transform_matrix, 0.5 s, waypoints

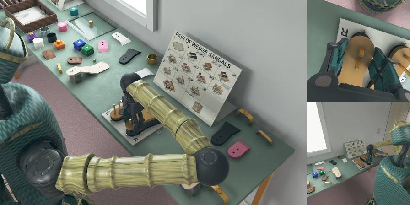R 498 -105 68, 0 0 -100, 0 100 0, 57. Base. Camera -60 -898 1138, 46 54 -70, 76 -65 0
matrix: -1.000 0.001 0.002 0.498 0.001 1.000 -0.001 -0.105 -0.002 -0.001 -1.000 0.068; gripper: 0.057
base: 0.000 0.000 0.000

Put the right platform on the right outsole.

matrix: -1.000 0.001 0.011 0.498 0.001 1.000 0.000 -0.104 -0.011 0.000 -1.000 0.037; gripper: 0.046
